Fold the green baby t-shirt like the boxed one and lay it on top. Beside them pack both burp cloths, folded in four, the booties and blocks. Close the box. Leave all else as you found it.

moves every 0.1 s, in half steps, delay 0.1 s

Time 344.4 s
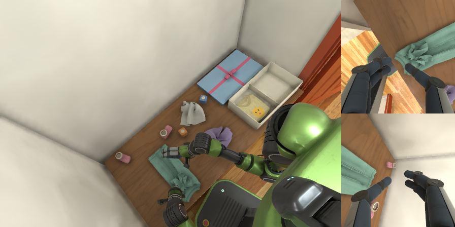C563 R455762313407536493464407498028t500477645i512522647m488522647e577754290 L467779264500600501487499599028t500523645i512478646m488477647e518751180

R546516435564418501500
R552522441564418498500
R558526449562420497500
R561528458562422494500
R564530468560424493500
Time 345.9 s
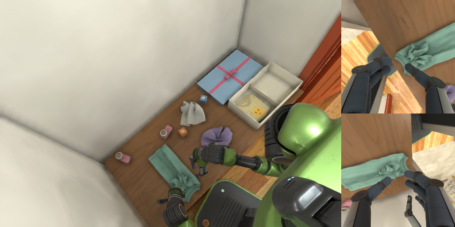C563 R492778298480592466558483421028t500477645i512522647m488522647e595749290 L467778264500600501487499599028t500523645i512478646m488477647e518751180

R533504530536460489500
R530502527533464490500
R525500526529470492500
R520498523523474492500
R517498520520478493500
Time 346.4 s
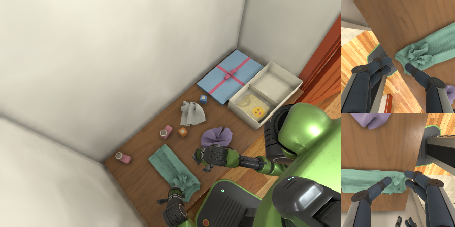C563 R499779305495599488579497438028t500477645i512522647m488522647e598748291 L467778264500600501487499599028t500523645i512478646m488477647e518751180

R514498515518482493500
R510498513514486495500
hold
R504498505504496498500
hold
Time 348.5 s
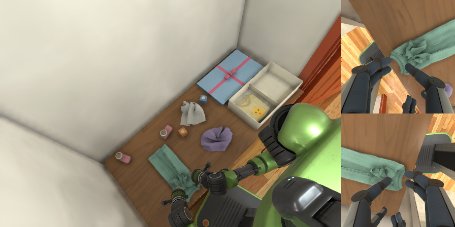C563 R492783286491599506586510450028t500477645i512522647m488522647e589750307 L470783266499600509483491598028t500523645i512478646m488477647e521748174

hold
hold
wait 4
R500500503
hold
R500500500
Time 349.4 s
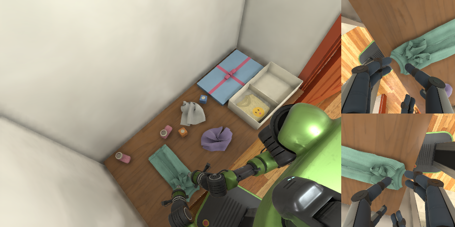C563 R492783285491599505586511450028t500477645i512522647m488522647e588750308 L470784266499600510483490598028t500523645i512478646m488477647e521748173

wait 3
R500504500 L500504500
R500518500e500518500 L500518500e501518498
R502536501e500536500 L500536500e501536498
R503550500e502550501 L501552498e501550498
R500554500e502554501 L500556500e501552498
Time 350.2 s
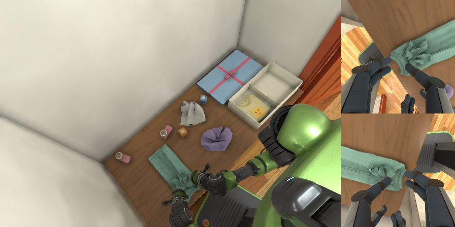C563 R492786285491599505586511450028t500477645i512522647m488522647e589753308 L470786266499600510483490598028t500523645i512478646m488477647e522750173

R500550500e500552500 L500550500e501552498
R500538500e498544499 L500536500e500544500
hold
hold
hold
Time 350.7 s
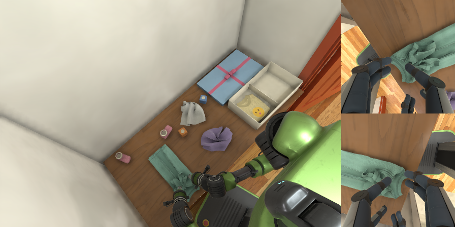C563 R492796285491599505586511450028t500477645i512522647m488522647e589763308 L470796266499600510483490598028t500523645i512478646m488477647e521760174

hold
R500518500 L502518501
R497534500 L499534504502498501500
R494546501 L498546506502496501500
R493548502500498500500 L498548506
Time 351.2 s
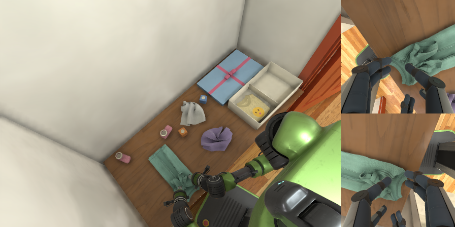C563 R491799285491599505586511450028t500477645i512522647m488522647e589762308 L470799266498599510483490598028t500523645i512478646m488477647e521760173

R493548502 L498548506500496500500
R493546502 L498546506500496500500
R494532501500500500500 L499532504
hold
hold
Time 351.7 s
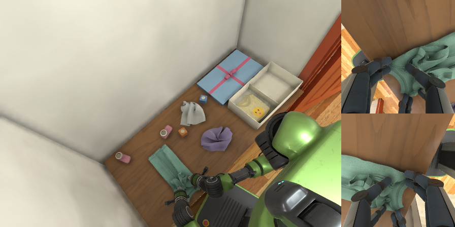C563 R490808286491599505586510450028t500477645i512522647m488522647e589762307 L469808268498599510480490597028t500523645i512478646m488477647e521760173

hold
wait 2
R502502501 L500502500
R502504501
R500506500
R500506500 L500502500
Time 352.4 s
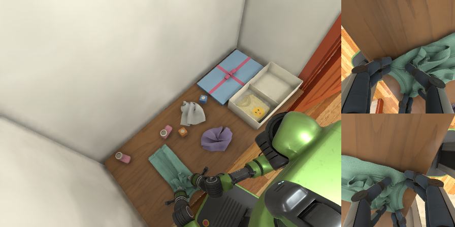C563 R490809286491599505586510450028t500477645i512522647m488522647e589762307 L469809268498599510480490597028t500523645i512478646m488477647e521760173

R500506500 L502504501
R500506500 L502506501
R500506500 L502506501
R500506500 L500506500
R500506500m500500499 L500506500
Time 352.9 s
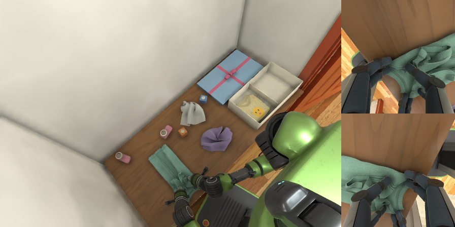C563 R490810286491599505586510450027t500477645i512522647m488522647e589762307 L469810268498599510480490597028t500523645i512478646m488477647e521760173

R500506500 Lm500501499
Rm500501500
L500502500
Ri500501500m500502501
Lm500499501
Rt500504500i500496500m500498501 Lt500496500i500504500m500503501
R497504500t500505500i500495500m500497501 L499502502t500495500i500505500
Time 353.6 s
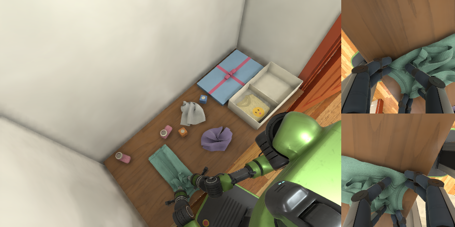C563 R490811286491599505586510450027t500477645i512522647m488521646e589762307 L469810268498599510480490597028t500523645i512478646m488479646e521760173

R496506502t500505500i500495500 L499504504m500504500
R495506504t500505500i500495500m500497501 L498506506t500495500i500505500m500505500
R495504504t500505500i500495500m500497501 Lt500495500i500505500
R495504504t500505500i500495500m500497501 L498504506t500495500i500505500m500504500
R495506504t500505500i500495500m500497501 L500504507t500495500i500505500m500503501
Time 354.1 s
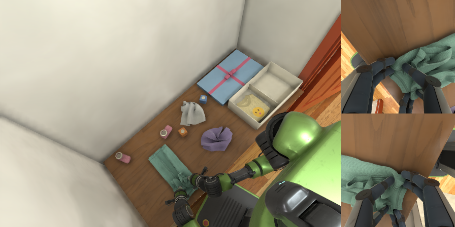C563 R489811286491599505586511450013t500484646i512514647m488516646e589763306 L469811268498599510480490597014t500516645i512485647m488485646e520760173

Rt500506500i500495500m500496501 L499506504t500495500i500505500m500503501
Rt500506500i500495500m500496501 Lt500495500i500505500m500504501
Rt500506499i500494499m500495500 Lt500495500i500505500m500504500
Rt500502499i500494500m500495500 Lt500499500i500505500m500505500
R502508501i500495500m500494500 Li500506500m500505500
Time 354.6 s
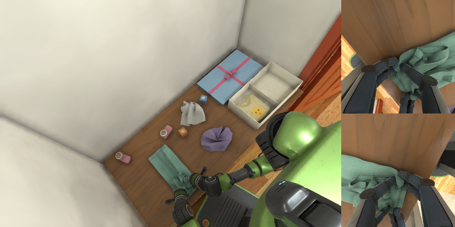C563 R488810287490599505586511450003t500490646i512507647m488511647e589763306 L469810269498599511480489597004t500511646i512491647m488490647e520760174

Ri500494500 Li500506500m500505500
Ri500494499m500494499 Li500507499m500505500
Rt500501500m500494500 Lm500506500
Rm500494500 Lm500506500
Ri500497498m500499499 Lt500493497i500507497m500504498
Rt500511495i500490495m500493496 Lt500484493i500513493m500510494
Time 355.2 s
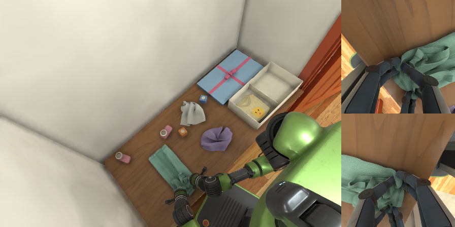C563 R488811287490599505586511450000t500488646i512504648m488505648e589763306 L469810269498599511480489597000t500513646i512496648m488496648e520760174

Rt500519491i500484492m500486493 Lt500476488i500520490m500516491
Rt500525486i500479489m500482490 Lt500475487i500521489m500518490
Rt500524487m500483491 Li500520489
hold
hold
hold
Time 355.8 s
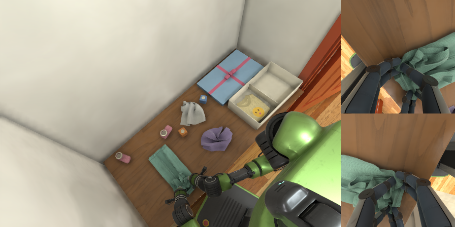C563 R488811287490599505586511450000t500490645i512503647m488503646e589763306 L469811269498599511480489597000t500511645i512497647m488497646e520760174

R500492503498502496500 L500492500497500498500
R499476504495502494500 L498476503494500495500
R496456509492504491500 L491456508490500493500
R489442514490504490500 L488440513489500492500
R484436521488506489500 L483434520488500489500m500515492
R478436526488506486500 L478434526487500488500
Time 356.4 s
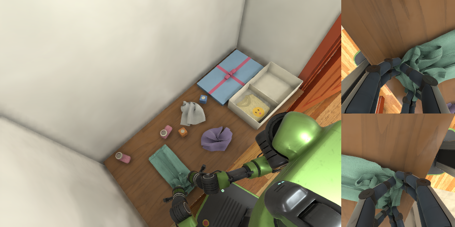C563 R487805288495600501585505448000t500490645i512503647m488503646e587764303 L468805270501600506479494598000t500511645i512497647m488498645e517762178

R473438532488506486500 L472440531487500488500
R468444536490504487500 L468444536487500490500
R464450541490504490500 L463450540487500490500
R462456544490504490500 L460454543487500490500
R461460546490504490500 L458460546488500489500
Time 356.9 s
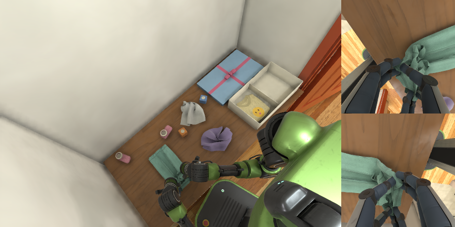C563 R482792295504600492583493445000t500490645i512503647m488503646e574766297 L462792277510599497479505598000t500510645i512497647m488498645e507767195

R458464549491504488500 L458464549490500490500
R457470550491504488500 L456470552490500490500
R456474552491506488500 L456474552490500490500
R456480552490506490500 L453478552489500492500
R455484554490504490500 L453482552489500492500
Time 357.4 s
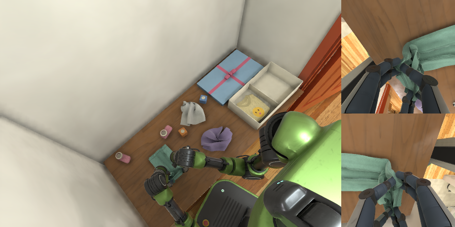C563 R473785305512598485580482443000t500490645i512503647m488503646e556767296 L453785288517598489480515597000t500510645i512497647m488498645e493766215

R452490554492504491500 L452490554489500492500
R452494554493504490500 L452496554490500490500
R452500554493504490500 L451500556492500491500
R452504554490504490500 L452504554492500491500
R454508555490504490500 L452508554489500492500
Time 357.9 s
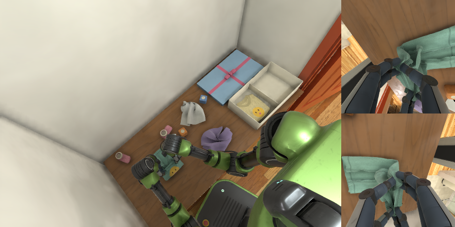C563 R462783317519596477577471443000t500490645i512503647m488503646e540765301 L443783299525595481482524595000t500510645i512497647m488498645e480761231

R454512555491504488500 L453512552489500492500
R455518554491504488500 L453518552490500490500
R456524549491506488500 L457524550490500490500
R458532549491506488500 L458532549490500490500
R461538546490506487500 L461538546487500490500
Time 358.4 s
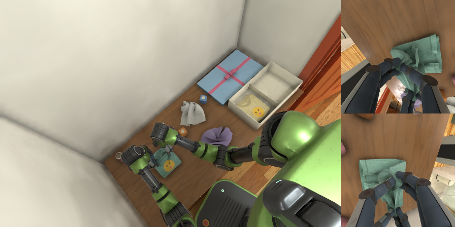C563 R452786329526591469572460443000t500490645i512503647m488503646e526759308 L432786311532591473484534593000t500510645i512497647m488498645e469752244

R466544542490504487500 L463546540488500489500
R470550537491504488500 L469550534490500490500
R478554529494504491500 L476554525493500492500
R483554520498504493500 L484554518495500496500
R492546511498504496500 L490546510
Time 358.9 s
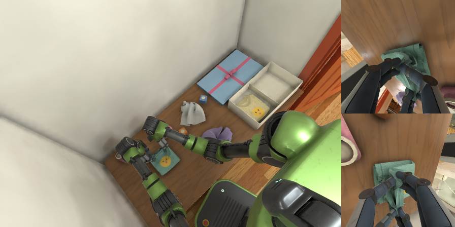C563 R445796337534586461565449444000t500490645i512503647m488503646e516753315 L425796320539585465487543589000t500510645i512497647m488498645e460740255

R495534506500504497500 L496534505498500499500
R500520503 L500520500
hold
hold
hold
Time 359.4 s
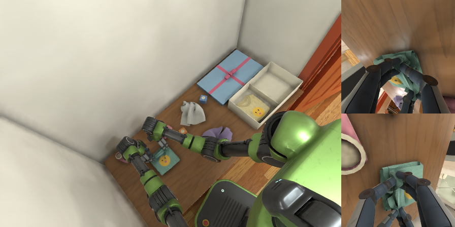C563 R443804339535585460563447443000t500490645i512503647m488503646e514752316 L424803321540584463488545589000t500510645i512497647m488498645e457735259

hold
hold
hold
R502498497
hold
hold
hold
R501498498
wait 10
Rt500521489i500481490m500486493 L501498498t500479489i500518490m500514493
R503496500t500512494i500491494m500494496 L503496500t500488494i500508494m500505496
Rt500499499i500506498m500507500 Lt500500499i500494498m500492500
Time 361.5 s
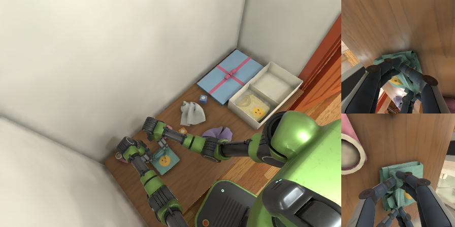C563 R443803339535585460563447443000t500490645i512503647m488503646e514752316 L423803321540584463488545589000t500510645i512497647m488498645e457735259

R503494500t500493501i500512500m500512501 L503494500t500507501i500488499m500486501
Rt500491501i500512500m500512501 Lt500509502i500487500m500486502
R502496501t500492501i500509500m500509501 L503494500
R499498504503500502500t500497500i500504500m500503500 L499498504502500504500t500503500i500496500m500497500
R493500510505500506500i500501500 L494500508505500506500t500500499
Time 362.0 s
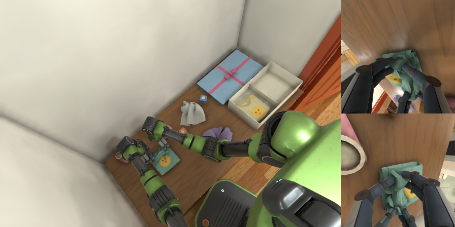C563 R444803339535585460563447443017t500482645i512516646m488516646e514752316 L424803322540584463488545589017t500518646i512483646m488483647e457735259

R486502515510500510500 L486502515510500510500t500499500i500501500
R483502520513500512500t500504499i500497499m500497499 L481502518513500512500i500499500
R478500523516500515500t500508497i500494498m500494498 L479500522516500515500t500496499i500502499m500503499
R478498523518500516500t500499500i500501500m500501500 L478496523518500516500t500492497i500505498m500506498
R479492524520500517500t500501500i500499500m500499500 L480492523521500518500t500501500i500501500m500500501
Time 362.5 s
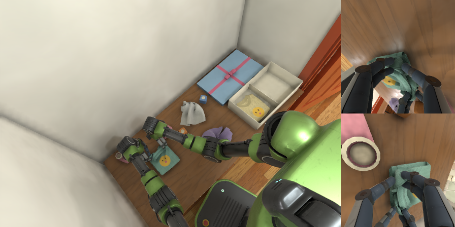C563 R440803344528590467567457439009t500487644i512513645m488513645e515752316 L420803326533590470485536592013t500515645i512484646m488485646e458736259

R482488521521500518500t500503499i500497499m500497499 L482486521523500520500i500499501m500498501
R485478516521500518500t500498501i500502501m500502501 L486480515520500517500
R491470508518500516500 L490470510516500515500
R496466505513500512500 L495464504512500511500
R496462502510500510500 L497464500511500508500
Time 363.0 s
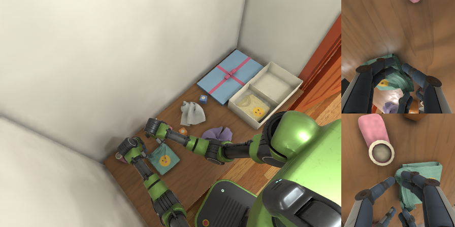C563 R436799348515597482571476434015t500484645i512516646m488515646e519755313 L416799330521597485481519596015t500517645i512484646m488484646e462742254

R499464502508500506500 L498464499508500506500
R500468500506500505500 L500468497506500505500
R501474498505500504500 L500472497505500504500
R501480498 L501478498505500504500
R501486498502500501500 L501486498
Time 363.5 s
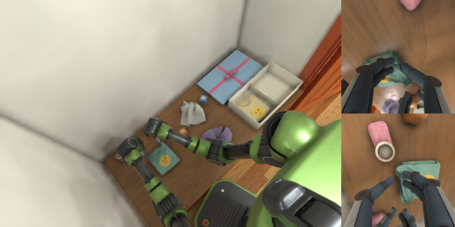C563 R436793348512598486572482433016t500483645i512516646m488516646e520756313 L415793330517598489480514597016t500517645i512484646m488484646e463744252

hold
hold
hold
R514486495503498502500 L512494491504500505500t500496500i500503500m500504500
R528474493506498505500 L522488484506500512500i500504500m500505500
R548462489510498507500 L536486475511500518500t500495500i500504500
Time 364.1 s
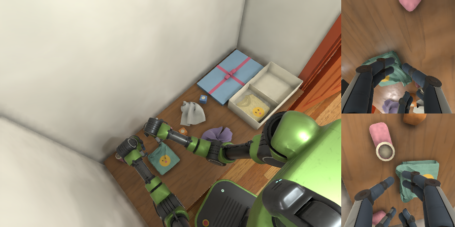C563 R436792348511598487572483433016t500483645i512516646m488516646e520756312 L415792330516598491480513597014t500516645i512485646m488485646e464745251

R562454487513498510500 L546482469513502522500t500496500i500504500m500503500
R575456483513496510500 L552488467513502522500t500495498i500503499m500504499
R579460481511496508500 L554494468510502517500t500499500i500502500m500501500
R582468481508496506500 L552502471506500509500t500495498i500503499m500504499
R583472482506496505500 L549506474t500501501i500500501m500500501
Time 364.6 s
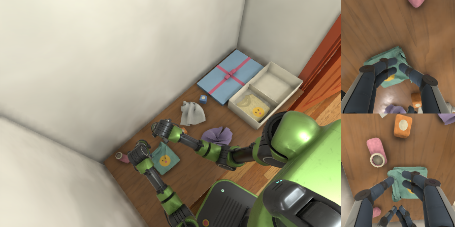C563 R449783346505600495574493433016t500483645i512516646m488516646e532762307 L424789324501600499480501598002t500510644i512490646m488491646e475756240

R584478481506496505500 L544510478t500497499i500502499m500503499
R587482480505496504500 L539514482t500502502i500499501m500499501
R587488477503496502500 L531520488t500502501
R585494476502496501500 L521524496
R581498475502494501500 L514530498m500499500
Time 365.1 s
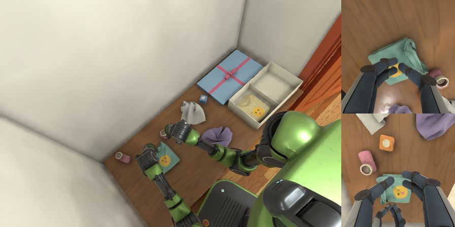C563 R466779342501600500576499435016t500483645i512516646m488516646e548766301 L433792320500600500480500598001t500509645i512490646m488492647e482760233

R572498477 L507532500
R559498482500496500500 L504530501
R544498485 L503524500
R527500490 L498518503
R513500492500498500500 L491512508
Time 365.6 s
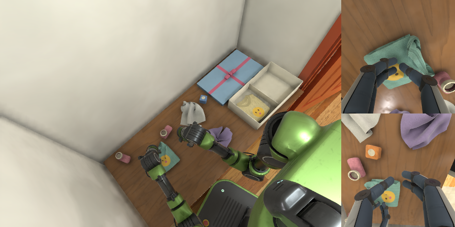C563 R481778338500600500578500438016t500483645i512516646m488516646e562767296 L435798320500600500480500598003t500510645i512490647m488491647e483761232

L485510516
L479510522
L476508525
L476508525
L477504528
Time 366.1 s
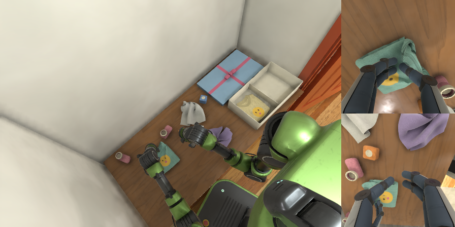C563 R482779337500600500579500438016t500483645i512516646m488516646e563767295 L432801324500600500480500598003t500510645i512490647m488491647e481760235

R501498498 L476504525
L475504526
L475504526
L475506526
L476508525
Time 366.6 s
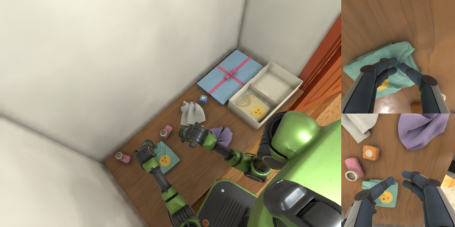C563 R482778337500600500579500438016t500483645i512516646m488516646e563767295 L426803330500600500480500598003t500510645i512490647m488491647e477756241

L476510525
L478510526
L478504526
L478494523
L481482518
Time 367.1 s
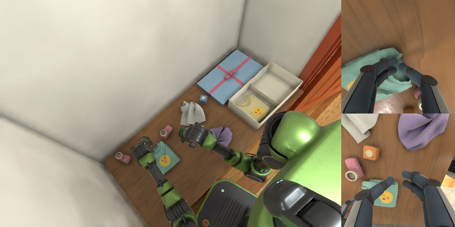C563 R482778337500600500579500438016t500483645i512516646m488516646e563767295 L421805337500600500480500598003t500510645i512490647m488491647e471751248

L485472514
L490468507
L493468502
L497474500
L498478499
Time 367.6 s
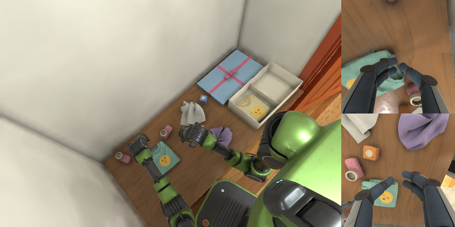C563 R482778337500600500579500438016t500483645i512516646m488516646e563767295 L418800339500600500480500598003t500510645i512490647m488491647e470749250

hold
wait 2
L501498498
hold
hold
L497490490502508501500t500508500i500492500m500492500
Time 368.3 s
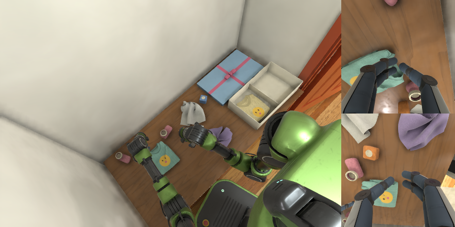C563 R482778337500600500579500438016t500483645i512516646m488516646e563767295 L417797339500600500480500598003t500510645i512490647m488491647e469748250

L493480482503516500500t500514500i500487500m500486500
L487468470504526501500t500512500
L485460464506532499500
L486462459507538500500m500497500
L488466459506540499500
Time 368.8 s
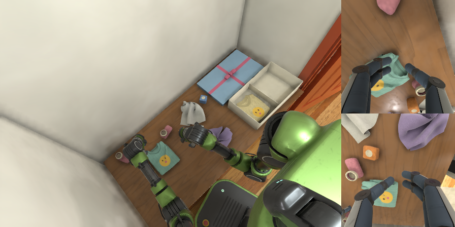C563 R482778337500600500579500438016t500483645i512516646m488516646e563767295 L415792335500600503495497600029t500524646i512478647m488478647e468749248

L494478461506540499500
L498486463506540499500
L502494464504540498500
L503498462504540498500
L507500460504540498500
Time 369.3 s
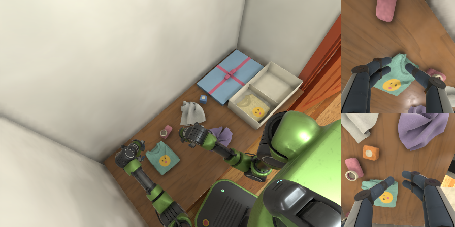C563 R482778337500600500579500438016t500483645i512516646m488516646e563767295 L414789327502600506525493597030t500524646i512477647m488477647e466751243

L509500462505540496500
L512500461505540496500
L514500461505540496500
L517502460504540498500
L520502460502540497500
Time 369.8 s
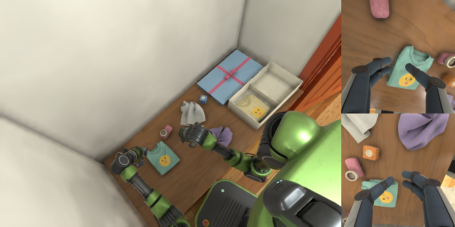C563 R482778337500600500579500438016t500483645i512516646m488516646e563767295 L416789319506599509552489585030t500524646i512477647m488477647e464752240

L522502464502538497500
L522502467502534497500
L519502474502526497500
L516502479501520498500
L510500487501512498500
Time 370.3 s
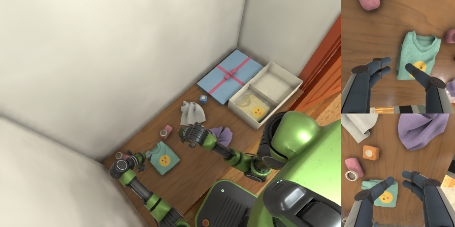C563 R482778337500600500579500438016t500483645i512516646m488516646e563767295 L420790312510599510571486569030t500524646i512477647m488477647e465753237

hold
hold
hold
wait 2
R500500497497502500500
R498500496496504502500
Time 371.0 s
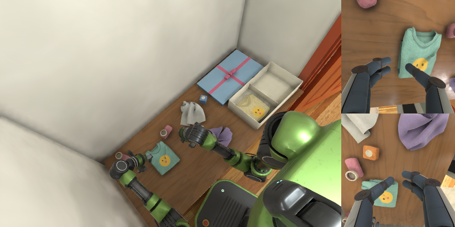C563 R482778337500600500579500438016t500483645i512516646m488516646e563767295 L421790311511599509574486566030t500524646i512477647m488477647e465753237

R496500492492508504500
R492500487491512506500
R489502484487516508500
R484502481483518510500
R482502477479522512500
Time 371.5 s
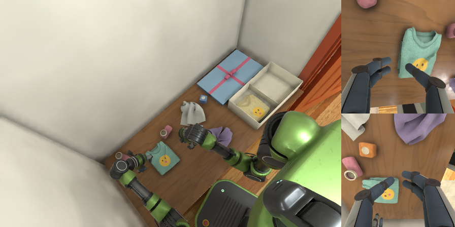C563 R480779334495600492573498432016t500483645i512516646m488516646e563767295 L421790311511599509574486566030t500524646i512477647m488477647e465753237

R479500474475526514500
R476498472472530514500
R472496471469534514500
R467494470465536516500
R464492471462540517500
